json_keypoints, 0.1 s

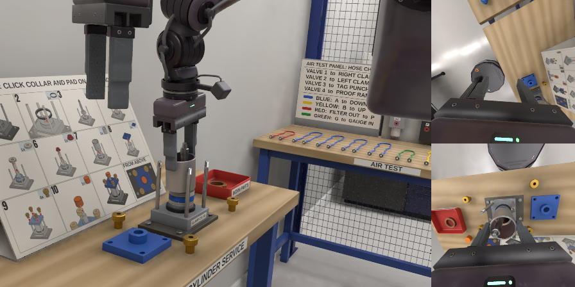R 481 -53 135, 1 -12 -99, -2 99 -12, 56. L 378 277 292, 0 0 -100, 88 -48 0, 62. Base. Camera 27 678 358, 45 -87 -21, -88 -48 8
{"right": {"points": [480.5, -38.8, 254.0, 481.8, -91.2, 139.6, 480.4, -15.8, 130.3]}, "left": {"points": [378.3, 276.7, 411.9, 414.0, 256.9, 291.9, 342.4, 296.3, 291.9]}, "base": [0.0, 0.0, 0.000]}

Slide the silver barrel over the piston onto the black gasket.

{"right": {"points": [480.1, -38.8, 250.3, 481.3, -86.6, 135.3, 480.0, -20.6, 127.2]}, "left": {"points": [378.2, 276.6, 411.9, 414.0, 256.9, 291.9, 342.4, 296.3, 291.9]}}
